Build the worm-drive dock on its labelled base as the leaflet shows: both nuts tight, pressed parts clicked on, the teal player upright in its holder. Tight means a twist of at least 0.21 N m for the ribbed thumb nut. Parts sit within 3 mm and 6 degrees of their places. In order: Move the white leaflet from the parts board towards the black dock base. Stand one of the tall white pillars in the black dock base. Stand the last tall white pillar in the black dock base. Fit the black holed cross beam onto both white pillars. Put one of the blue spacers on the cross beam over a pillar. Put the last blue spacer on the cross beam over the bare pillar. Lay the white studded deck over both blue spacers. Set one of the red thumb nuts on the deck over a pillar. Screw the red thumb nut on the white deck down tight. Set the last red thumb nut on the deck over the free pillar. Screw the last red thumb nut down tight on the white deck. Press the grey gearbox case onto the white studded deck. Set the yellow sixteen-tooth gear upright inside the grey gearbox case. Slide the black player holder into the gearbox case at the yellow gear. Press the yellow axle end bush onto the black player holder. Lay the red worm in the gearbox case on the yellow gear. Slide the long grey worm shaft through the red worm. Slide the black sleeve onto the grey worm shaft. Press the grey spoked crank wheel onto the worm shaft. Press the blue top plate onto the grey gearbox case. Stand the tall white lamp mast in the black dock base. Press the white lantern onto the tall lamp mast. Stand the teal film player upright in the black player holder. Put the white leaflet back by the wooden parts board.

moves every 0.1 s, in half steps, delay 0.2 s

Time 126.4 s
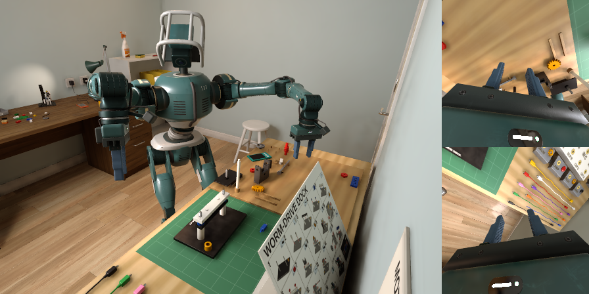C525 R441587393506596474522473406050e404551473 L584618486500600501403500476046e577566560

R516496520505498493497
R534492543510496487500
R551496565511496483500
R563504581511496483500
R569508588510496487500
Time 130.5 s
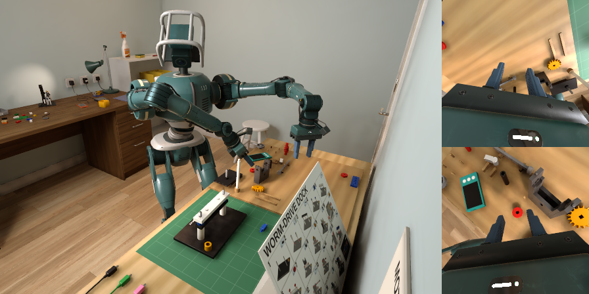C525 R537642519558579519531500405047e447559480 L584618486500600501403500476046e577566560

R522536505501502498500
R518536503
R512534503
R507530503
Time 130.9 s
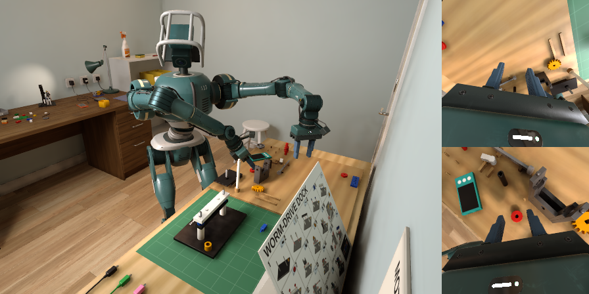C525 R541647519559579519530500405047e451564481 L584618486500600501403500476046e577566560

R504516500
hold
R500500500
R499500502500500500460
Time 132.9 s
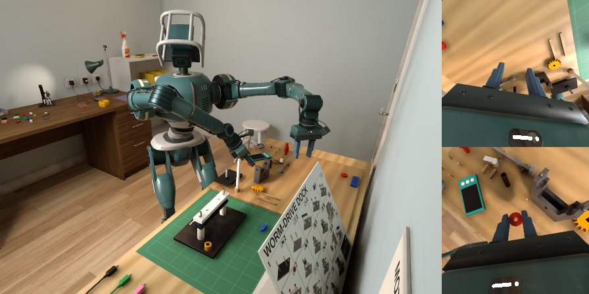C525 R537641521560578517528500404026e445558479 L584619486500600501403500476046e577566560

R418448459501510503500e407452484
R422454443501508503500e403448494
R427460432500508500500e398456500
R433466422500508500500
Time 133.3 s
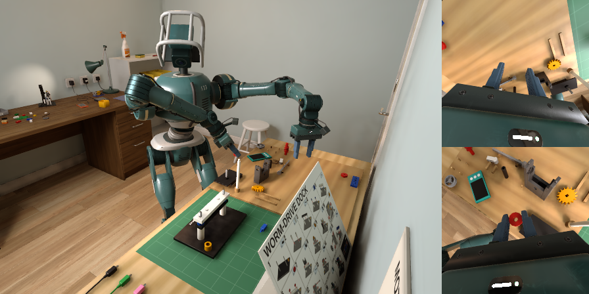C525 R519629514561578512520500402026e425548475 L584618486500600501403500476046e577566560

R438470415500508500500
R445474409500508500500
R452478404500508500500
R460484400501508503500
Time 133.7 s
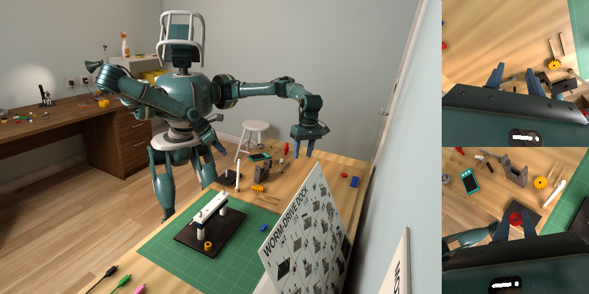C525 R504621497562578509514500401026e402546475 L584618486500600501403500476046e577566560

R468488397499508502500
R475492394498508499500
R483494391498508499500
R496500392500510500500e504522491
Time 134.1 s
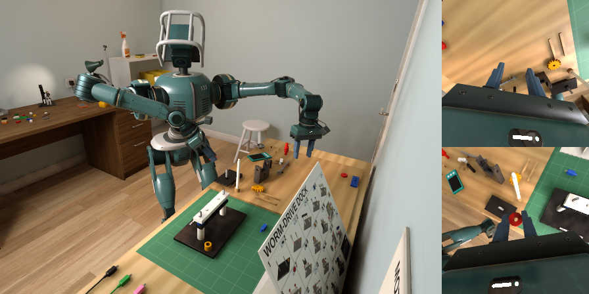C525 R496618478562578506509500400026e390553474 L584618486500600501403500476046e577566560

R509506393499510502500
R523514405497510501500
R532520425498510499500
R523528456
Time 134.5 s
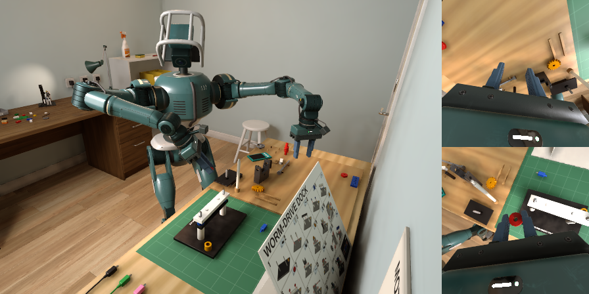C525 R495618454562579502502500400026e390559472 L584618486500600501403500476046e577566560

R509532484
R501520498
hold
hold
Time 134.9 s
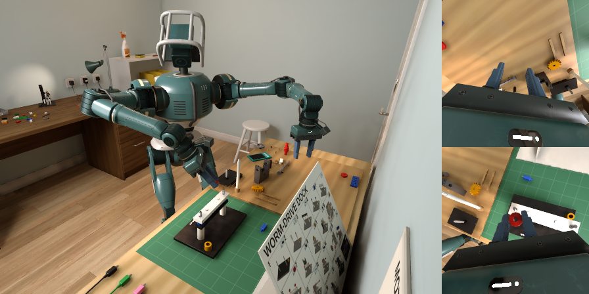C525 R500623443562578499498500400026e396564470 L584618486500600501403500476046e577566560

R500500500
hold
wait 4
R514500502
R528502501499500502500
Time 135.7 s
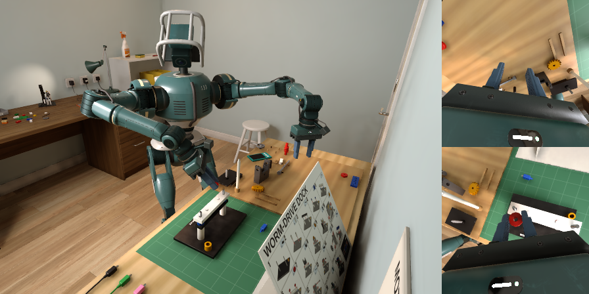C525 R500624443562578498498500400026e396564469 L584618486500600501403500476046e577566560

R534502501
R532502503
R522508500
R511516500
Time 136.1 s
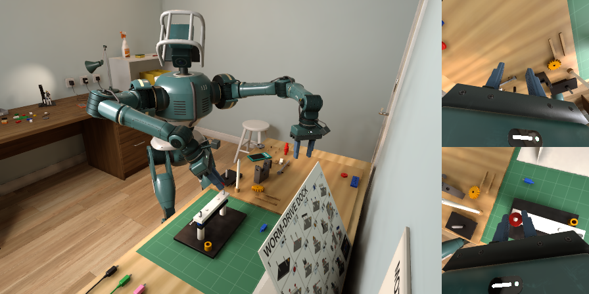C525 R506625443562579498498500400026e403564469 L584618486500600501403500476046e577566560

R503518499
R500514500
R500508500
hold
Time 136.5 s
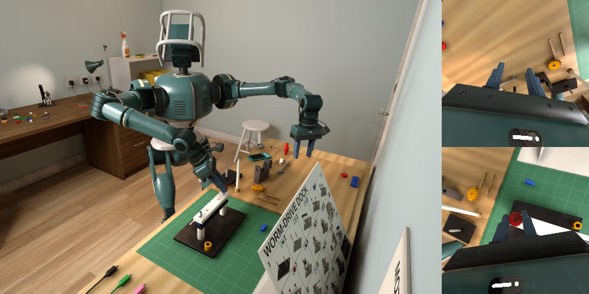C525 R508628443562579498498500400026e405566468 L584618486500600501403500476046e577566560

hold
R500504500
R500508500
R500508500
R500508500
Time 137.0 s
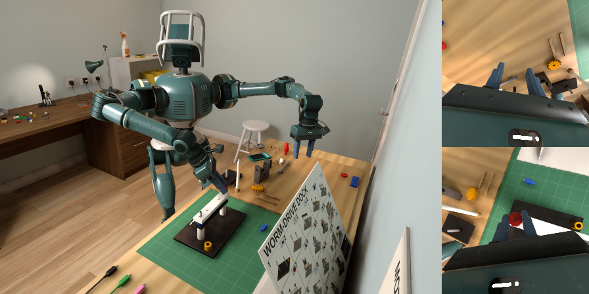C525 R508629443562579498498499400026e405566468 L584618486500600501403500476046e577566560

hold
hold
hold
R500506500499500502512
hold
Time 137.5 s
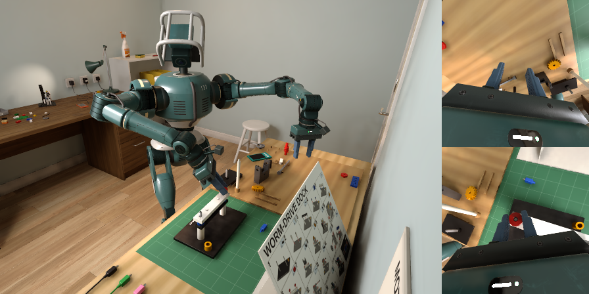C525 R508629443562579498498500400026e405567468 L584618486500600501403500476046e577566560

R502502501
hold
R500500500501500507500
R498502499502500520500
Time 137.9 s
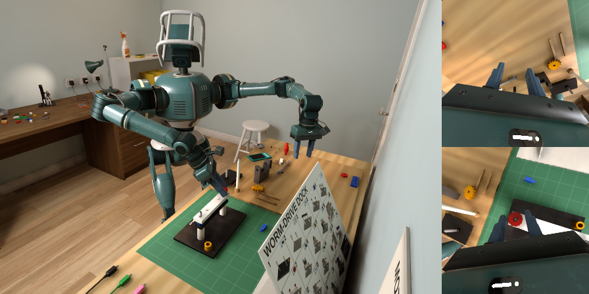C525 R508630443561579498498499400038e405567468 L584618486500600501403500476046e577566560

R498502499502500531500e553466507
R498500499500500535500
R497500501500500535500
R496502500500500535500
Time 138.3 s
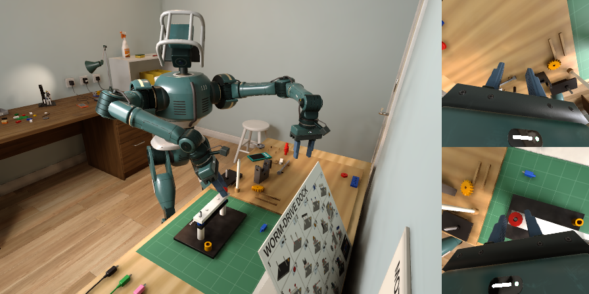C525 R507631443547588499498500400038e415561469 L584618486500600501403500476046e577566560

R496502498500500535500
R498500499500500535500
R497500501500500535500
R496502500499500534500
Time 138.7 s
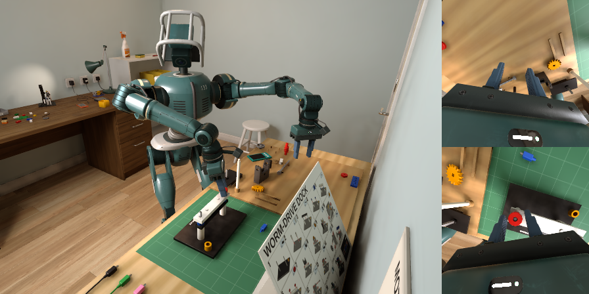C525 R507631443522598500498500400038e429559472 L584618486500600501403500476046e577566560

R496502498500500526500
R500500500
hold
R500500500499500502500
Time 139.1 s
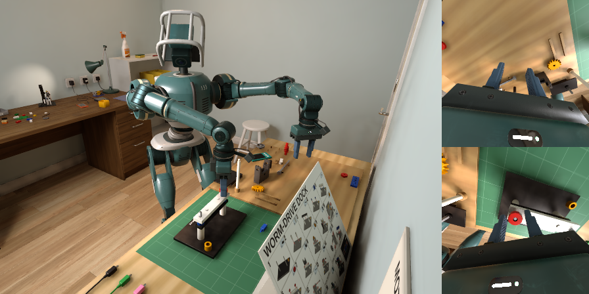C525 R506631443501600500498500400038e439560475 L584618486500600501403500476046e577566560

R500500500
R500500500
hold
hold
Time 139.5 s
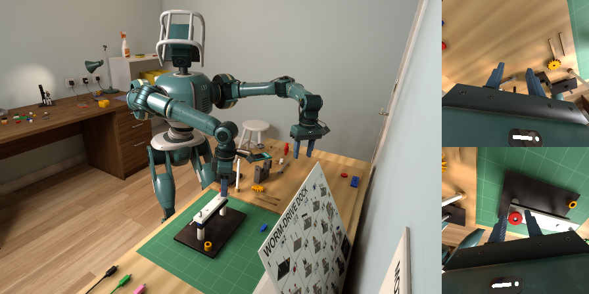C525 R506631443499600500498500400038e440561476 L584618486500600501403500476046e577566560

hold
hold
R500502500501500498500
R499504502501500498484
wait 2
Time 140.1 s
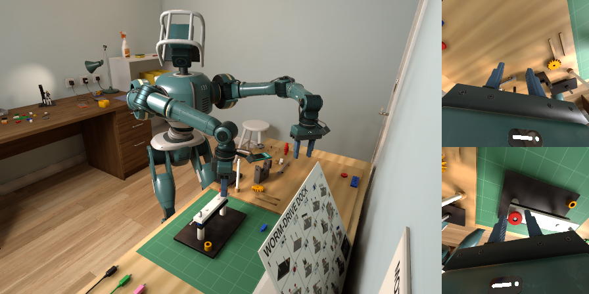C525 R506631443500600500498500400038e440561475 L584618486500600501403500476046e577566560

hold
hold
R500502500500500500494
R500502500500508500500
R500502500500542500500
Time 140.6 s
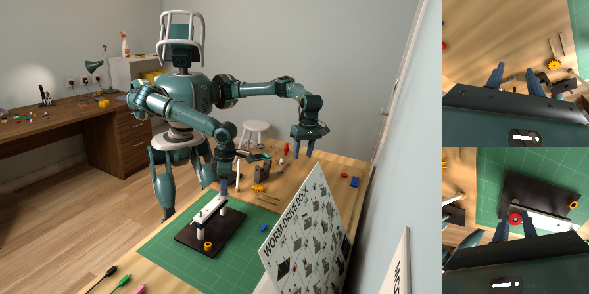C525 R506632443500600500498500400026e439561475 L584618486500600501403500476046e577566560

R500502500500580500500
R500502500500596500500e500502500
R500502500500598500500
R500502500501600498500
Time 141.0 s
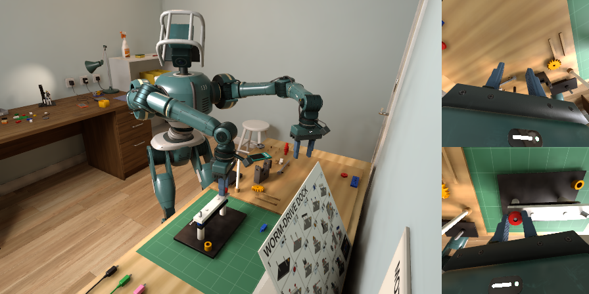C525 R506632443500600500458500409026e440560476 L584618486500600501403500476046e577566560

R500502500499600497500e496498498
R500502500500600500500
R500502500500600500500e497508497
R500502500501600498500
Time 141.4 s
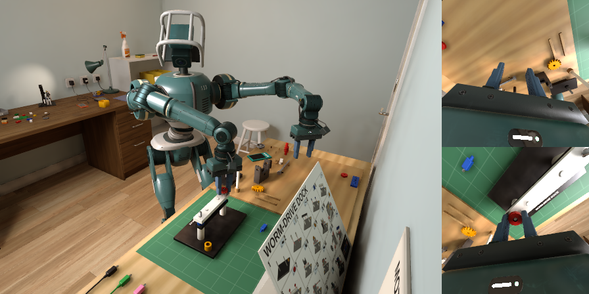C525 R506632443500600500404500472026e440560476 L584618486500600501403500476046e577566560

R500502500501600498500
R500502500500600500500e500502500
R500502500500600500500
R500502500501600498500
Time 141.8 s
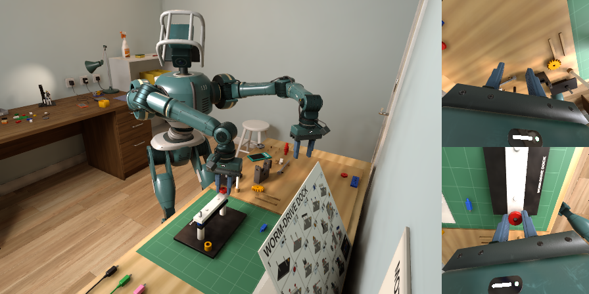C525 R506632443500600500411500546026e440560475 L584618486500600501403500476046e577566560

R500502500500600500500e496502500
R500502500500598500500
R500502500500592500512
R500502500500558500500
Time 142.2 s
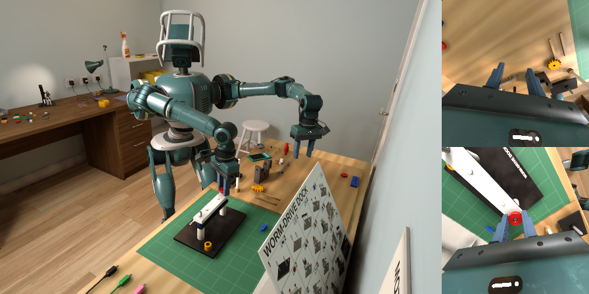C525 R506632443500600500458500591026e440560476 L584618486500600501403500476046e577566560

hold
hold
R500498500498500499500
hold
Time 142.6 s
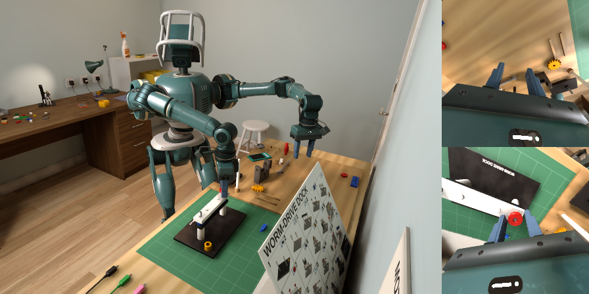C525 R506632443500600500492500600038e440560476 L584618486500600501403500476046e577566560

R500500500500500500500
hold
R500500500
R500500500500492500500
R500500500500454500500
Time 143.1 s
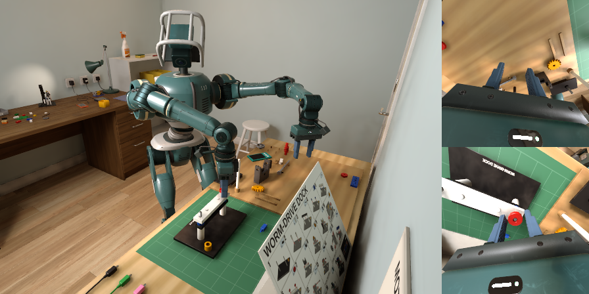C525 R506632444500600500492500600038e440559476 L584618486500600501403500476046e577566560

R500500500500414500500
R500500500500394500500
R500500500499390502500
R498500499499392502500
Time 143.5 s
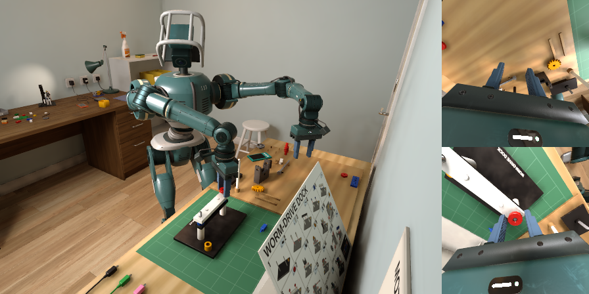C525 R506632444501600500450501586038e439561475 L584618486500600501403500476046e577566560

R500502500500392500500
R500500500500390500500
R500500500499390502500
R500500500500392500500
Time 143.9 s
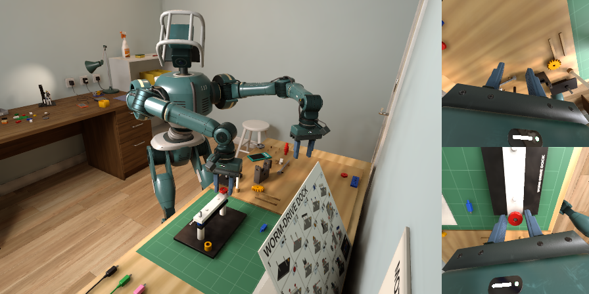C525 R506632443501600500401501511038e438564474 L584618486500600501403500476046e577566560

R500500500500392500500
R500500500500390500500
R500502500500390500500e501504498
R500500500500392500500
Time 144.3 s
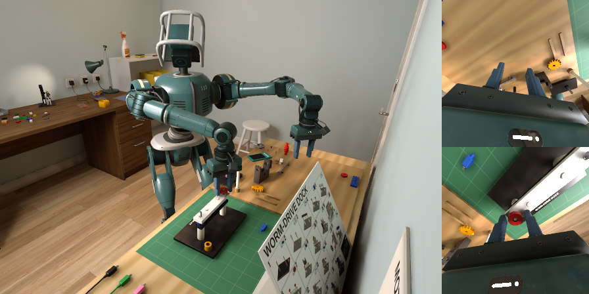C525 R506632443501600500425500434038e437567473 L584618486500600501403500476046e577566560

R502498501499392502500
R500500500499390502500
R500502500500390500500
R500502500500392500500
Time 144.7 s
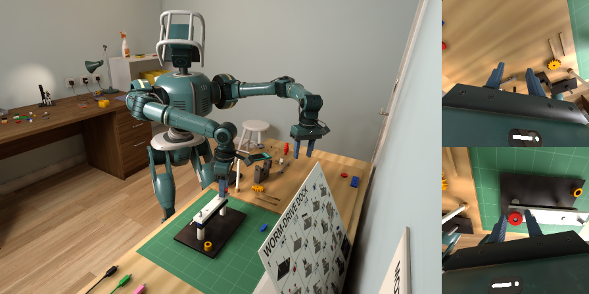C525 R506632443500600500488500401038e437568473 L584618486500600501403500476046e577566560

R499500502500392500500
R500500500500390500500
R500500500500390500500
R500500500499392502500
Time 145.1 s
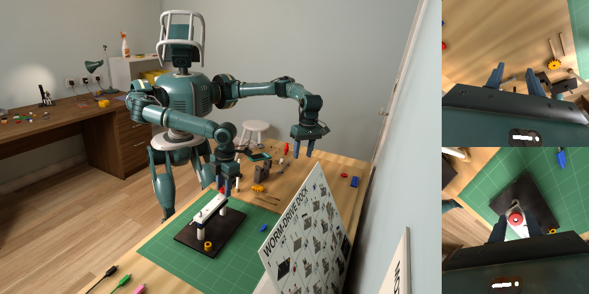C525 R506632444501600500565499424038e436570472 L584618486500600501403500476046e577566560

R500500500499398502500
R500500500500436500500
hold
hold
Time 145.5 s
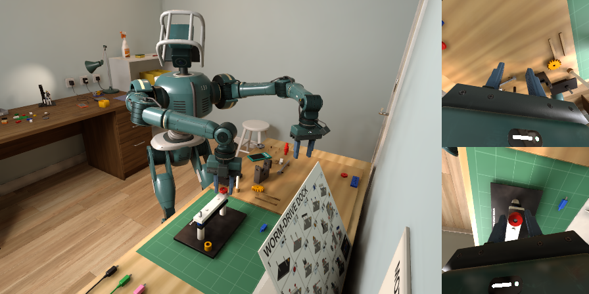C525 R506632444500600499600499491038e436571472 L584618486500600501403500476046e577566560

R500500500500500500484
hold
hold
hold
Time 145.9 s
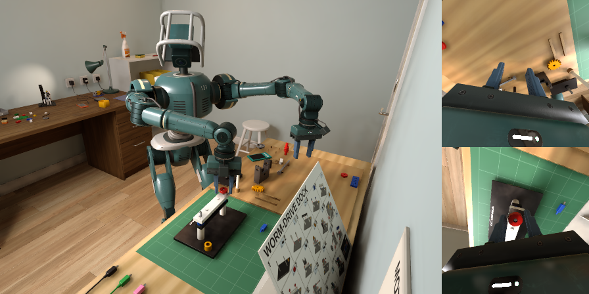C525 R506632444501600500600499495028e435572471 L584618486500600501403500476046e577566560

R500500500500508500500
R500500500500546500494e501490503
R500500500500588500500
R500500500500606500500
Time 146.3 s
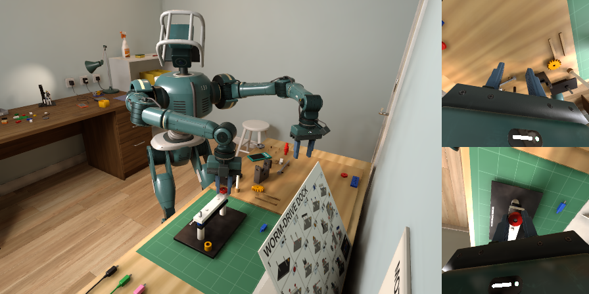C525 R506632444501600500599499487027e435572471 L584618486500600501403500476046e577566560

R500500500500608500500
R498500499500608500500
R498500499501610498500
R498500499501610498500
